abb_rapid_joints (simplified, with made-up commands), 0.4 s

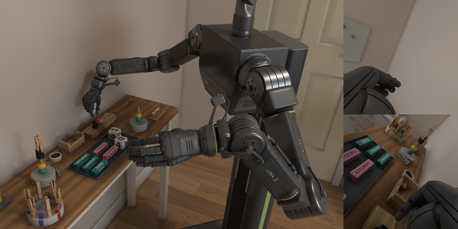R joints 9 54 -7 81 83 -64 -53, 480 -414 98, -1 1 -100, 73 69 0, 8, tips 12 25 104, 13 53 106, 5 37 63, -8 34 56, -18 33 50. L joints -5 45 42 130 74 -61 62, 452 348 450, 54 -76 -37, -84 -51 -17, 81, tips 13 10 103, 18 -89 104, 3 -89 105, -11 -90 102, -24 -88 86. Torso joints 799. Base. Camera 614 922 853, -30 -81 -49, -95 32 5
T_ROB_R: MoveAbsJ [9.3,53.5,-7.4,81.4,83.3,-64.1,-53.0], v10, fine, tool0;
T_ROB_R: g_MoveTo 8.0;
T_ROB_R: Set_thumb [12.4,24.5,104.4];
T_ROB_R: Set_index [13.0,53.5,105.5];
T_ROB_R: Set_middle [5.2,36.7,62.5];
T_ROB_R: Set_ring [-8.5,33.8,55.6];
T_ROB_R: Set_little [-18.0,33.1,50.5];
T_ROB_L: MoveAbsJ [-5.0,44.8,41.7,130.5,74.4,-61.4,61.9], v10, fine, tool0;
T_ROB_L: g_MoveTo 80.6;
T_ROB_L: Set_thumb [12.6,10.3,103.3];
T_ROB_L: Set_index [17.8,-89.0,104.3];
T_ROB_L: Set_middle [3.3,-89.5,105.3];
T_ROB_L: Set_ring [-10.6,-90.1,102.1];
T_ROB_L: Set_little [-23.6,-87.9,85.7];
Set_torso [799.4];
Set_base [0.0,0.0,0.0];

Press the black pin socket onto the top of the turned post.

T_ROB_R: MoveAbsJ [10.9,51.8,-8.9,79.0,82.3,-63.5,-55.2], v40, fine, tool0;
T_ROB_R: g_MoveTo 8.3;
T_ROB_R: Set_thumb [12.4,24.2,104.5];
T_ROB_R: Set_index [12.8,54.0,105.6];
T_ROB_R: Set_middle [5.1,36.9,62.8];
T_ROB_R: Set_ring [-7.9,33.5,55.6];
T_ROB_R: Set_little [-17.8,33.0,50.7];
T_ROB_L: MoveAbsJ [-5.0,44.8,41.7,130.4,74.5,-61.4,61.8], v10, fine, tool0;
Set_base [0.1,0.1,0.0];
